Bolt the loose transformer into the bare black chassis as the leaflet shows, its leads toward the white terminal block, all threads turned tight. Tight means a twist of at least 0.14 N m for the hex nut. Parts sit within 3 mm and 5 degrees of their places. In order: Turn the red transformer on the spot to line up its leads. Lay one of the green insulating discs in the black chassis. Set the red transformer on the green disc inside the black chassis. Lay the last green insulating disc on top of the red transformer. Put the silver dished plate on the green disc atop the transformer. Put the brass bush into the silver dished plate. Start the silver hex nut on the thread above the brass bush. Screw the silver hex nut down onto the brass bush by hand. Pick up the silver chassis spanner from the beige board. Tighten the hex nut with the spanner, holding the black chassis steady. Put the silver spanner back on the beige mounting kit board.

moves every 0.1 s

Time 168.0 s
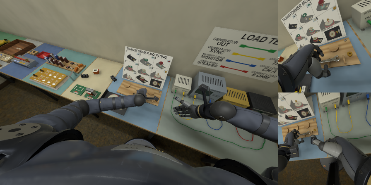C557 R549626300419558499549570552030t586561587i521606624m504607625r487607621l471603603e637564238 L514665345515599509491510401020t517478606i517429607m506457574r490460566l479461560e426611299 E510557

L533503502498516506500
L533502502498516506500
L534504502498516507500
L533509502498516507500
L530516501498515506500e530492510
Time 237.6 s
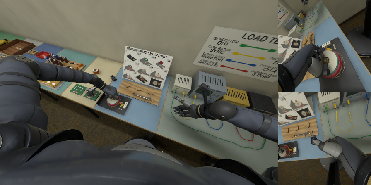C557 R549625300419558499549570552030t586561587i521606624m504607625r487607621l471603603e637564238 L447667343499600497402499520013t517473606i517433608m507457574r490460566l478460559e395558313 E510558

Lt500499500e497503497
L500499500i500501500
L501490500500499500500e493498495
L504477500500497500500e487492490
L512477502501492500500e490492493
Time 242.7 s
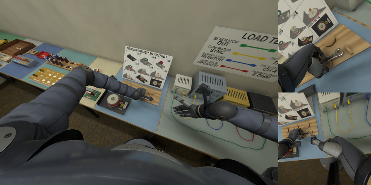C557 R549625300419558499549570552030t586561587i521606624m504607625r487607621l471603603e637564238 L508678354500600500464500407002t517468607i518443609m507457574r490460566l479461560e436579325 E510557

Lt501494496i501506495m500500497r500500497l501500497
Lt501493496m500500497
Lt501492496i502508496m500500497r500500497l501500497
L500494501m500500497r500500497
L500483500m500500497l500500498e497486505
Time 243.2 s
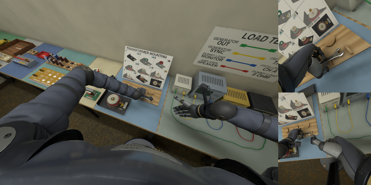C557 R549625300419558499549570552030t586561587i521606624m504607625r487607621l471603603e637564238 L508677354500600500464500407002t518467607i519443608m507456569r490460561l479461555e436579325 E510557

L501474500m500500497r500500497l500500498
L500474500
L500481500m500500497r500499497l500499498
L500491500
hold
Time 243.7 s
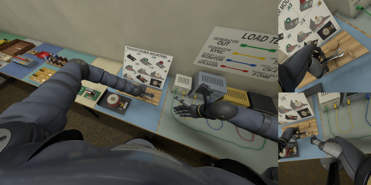C557 R549625300419558499549570552030t586561587i521606624m504607625r487607621l471603603e637564238 L508667354500600500464500407002t518467607i520443609m507456565r490459558l479460553e433572327 E510558

Lm500499498r500499498l500499498
hold
R497501500502498500500 L495495499
R491504501505494498500 L485486498m500499499r499499499l500499500
R484507502507491497500 L473481498500499500500e473482499
R479508503509488496500 L461482497500498500500e464482495
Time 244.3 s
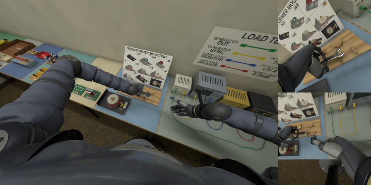C557 R544628301421561496545564562030t586561587i521606624m504607625r487607621l471603603e636567240 L500662353500600500465500406003t518467607i520443609m507455563r490458556l478458551e426568327 E510558

R477509504510487495500 L453487496500497500500e459484491
R476510504511486495500 L450494495499497500500
R477510503511486496500 L450499495499496500500e453499479
R477510503511486496500 L450500495500496500500e454502475
R477510503511486495500 L449501495500496500500
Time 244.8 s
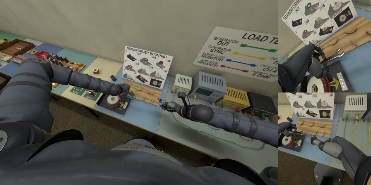C557 R532633302428569489530545584030t586561587i521606624m504607625r487607621l471603603e631576250 L473659350501600500472500404003t518467607i520443609m507455563r490458556l478458551e403564317 E510557

R477510503511486495500 L449501495499496500500
R477510504511487496500 L449501495499496500500e462497469
R477510504511487496500 L449501495500496501500e464499466
R476510503511486496500 L449501495500496501500e469495468
R477510502511486495500 L450501495500496500500e473490470
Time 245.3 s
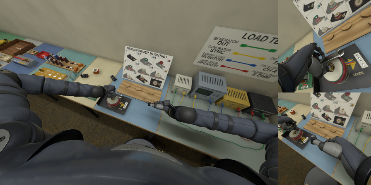C557 R520639304438577486509525596030t586561587i521606624m504607625r487607621l471603603e624585260 L445660348500600499479499402003t518467607i520443609m507455563r490458556l478458551e383561301 E510558

R477510503511486495500 L450501495500496500500e476492469
R477510503511486496500 L450501496500495500500e477495466
R477509503511486496500 L458504496499496500500e483498472
R477509502511487496500 L473511497
R477510503511487496500 L488513499500499501500
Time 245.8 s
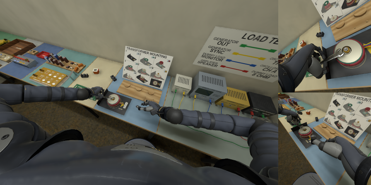C557 R509644306447584488487506599030t586561587i521606624m504607625r487607621l471603603e616592268 L425663346500600499485499401003t518467607i520443609m507455563r490458556l478458551e373560287 E510557

R477511503510486495500
R478510504510486495500e482504519 L500501501
R478510503511486496500e482504518 L500500500
R477510502511486496500e482505516
R476510502511486496500e481505515
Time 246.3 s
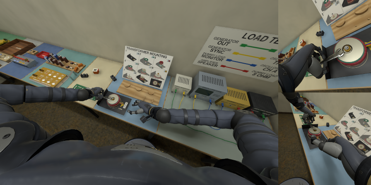C557 R495651308459591493458488590030t586561587i521606624m504607625r487607621l471603603e606595277 L424664346499600499485499401003t518467607i520443609m507455563r490458556l478458551e373560287 E510558

R477510502511486496500e480504515
R478510502511486496500e480502515
R478510503511487495500
R477510502511487495500
R477510501511486496500
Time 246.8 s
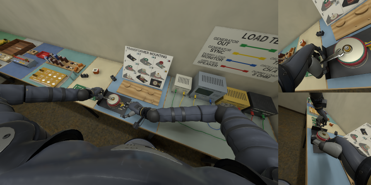C557 R483657309467594503435475572030t586561587i521606624m504607625r487607621l471603603e594597285 L424664346499600499485499401003t518467607i520443609m507455563r490458556l478458551e373560287 E510557

R477510502511486496500
R477511503511486496500
R477513503510486496500
R477521503509488496500e473503509
R479534505507492497500e471513500 L500500500500500499500
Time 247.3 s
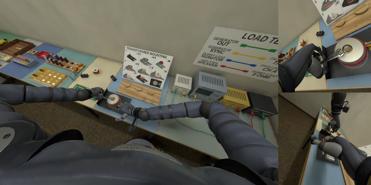C557 R470666311473595513418470548030t586561587i521606624m504607625r487607621l471603603e580598292 L424665346499600499485499401003t518467607i520443609m507455563r490458556l478458551e373561287 E510557

R483541505504495499500
R488537504 L500499499
R494528503
R498519502
R500512500
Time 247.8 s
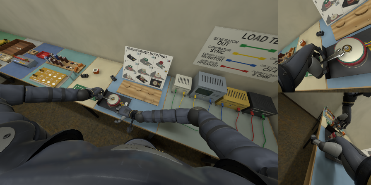C557 R465682313472595515416469545031t586561587i521606624m504608624r487607621l471603603e570607286 L424665346500600499485499401003t518467607i520443609m507455563r490458556l478458551e373561287 E510557

R500505500
hold
hold
hold
Rm500497501
L502501501501501500500
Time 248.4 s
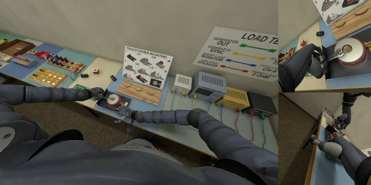C557 R465682313471595515417468545031t586561587i521607624m504609624r487607621l471603603e570609285 L424665346500600499485499401003t518467607i520443609m507455563r490458556l478458551e373561287 E510557

L506504502502501501500
L509506502502501501500
R501503500499500498500 L511503501501501500500
L510501500
L509501501
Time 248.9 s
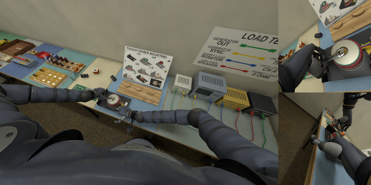C557 R465682313472595515417468545032t586561587i521607624m503609624r487607621l471603603e570609285 L428666346499600501484501401003t518467607i520443609m507455563r490458556l478458551e375563289 E510557

L507501501
hold
L501500500
hold
hold
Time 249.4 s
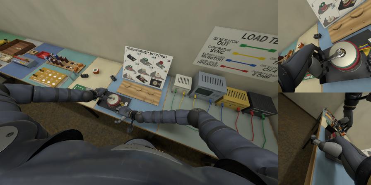C557 R465682314472595515417468545032t586561587i521607624m503609624r487607621l471603603e570609285 L430667346499600501484501401003t518467607i520443609m507455563r490458556l478458551e376564290 E510557

L500500503500504500500
L501500505500509500500
L502500507500512500500
L503500508500514500500
L504499509500515500500
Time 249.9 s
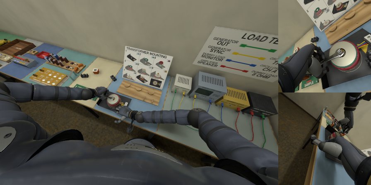C557 R465682314472595515417468545032t586561587i521607624m503609624r487607621l471603603e570609285 L430667348500600501470501405003t518467607i520443609m507455563r490458556l478458551e376563292 E510557

L504499509500515500500
L505500508500515500500
L505500508500515500500
L506500508500515500500
L506500507500515500500
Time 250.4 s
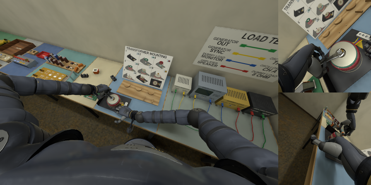C557 R465682314472595516417468545031t586561587i521607624m503609624r487607621l471603603e570609285 L433667353500600501444501417003t518467607i520443609m507455563r490458556l478458551e380559297 E510557

L506500507500515500500
L506500506500514500500
Rm501496501 L505499505500511500500
L504500503500508500500
L502500502500504500500
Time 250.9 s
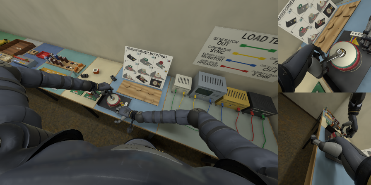C557 R465682314472595515417468545032t586561587i521607624m504609624r487607621l471603603e570609285 L436667356500600501425501434003t518467607i520443609m507455563r490458556l478458551e385556304 E510557

hold
Lt502492496r500499500
L500500500500500500500
L500500501500501500500
Ri501500500 L502500502500504500500
L504500503500508500500
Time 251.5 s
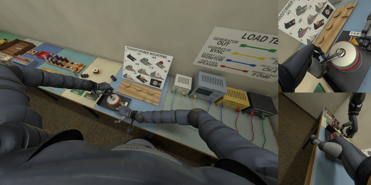C557 R465682314472595516417468545031t586561587i521607624m504608624r487607621l471603603e570609285 L436667356500600501423501436003t518467607i520443609m507455563r490457556l478458551e386556305 E510557

L506500504500511500500
Ri500501500 L508500505500513500500e511500511
L509500504500515500500e510501509
L509499504500515500500e509504508
L509500503500514500500e508506507
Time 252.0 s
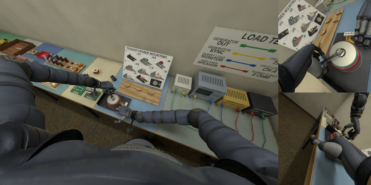C557 R465682314472595515417468545032t586561587i521607624m504608624r487607621l471603603e570609285 L440667358501600502409501458003t518467607i520443609m507455563r490457556l478458551e391556310 E510557

Ri500499500 L508500502500514500500e507507506
L508500502500512500500e506504504
L506500501499508500500e505505504
Ri500499501m500498502 Le503502502
L502500500500501500500
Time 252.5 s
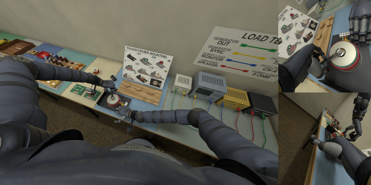C557 R465682313472595516417468545032t586561587i521607623m504609624r487607621l471603603e570609285 L443666359501600501403501475003t518467607i520443609m507455563r490457556l478458551e394558312 E510558

hold
Rm500497501
R501503500
L499500500500497500500
L497500499500494500500
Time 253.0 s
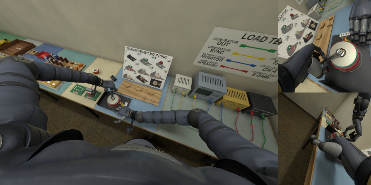C557 R465683313472595515417468545032t586561587i521607624m504609625r487607621l471603603e570609285 L443667359501600501404501474003t518467607i520443609m507455563r490457556l478458551e393558312 E510557

L496500499500494500500e492502493
L496500500500495500500
L496500504
L495499509
L492497513500499500500e499505499
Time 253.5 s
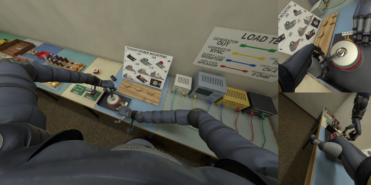C557 R465682314472595515417468545032t586561587i521607624m503609625r487607621l471603603e570609285 L441666361501600501406501467003t518467607i520443609m507455563r490457556l478458551e392559311 E510558

Rm501496501 L490496513500496500500e495505495
L488497506500491500500e491503492
Ri500499500 L488498498500486500500
Ri500499500m500496501 L489499493500483500500
Ri500501500 L489499492500481499500
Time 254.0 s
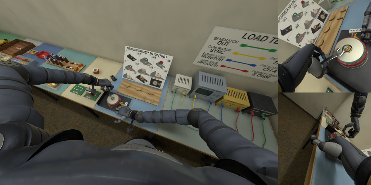C557 R465682314472595515417468545032t586561587i521607624m504609624r487607621l471603603e570609285 L435665363501600501412501452003t519467607i520443609m507455563r490457556l478458551e387558306 E510557

L488499492500481500500
Ri500499501m500497501 L488500491500481500500
L490500490500482500500
L490500489500482500500
L491499489500482500500
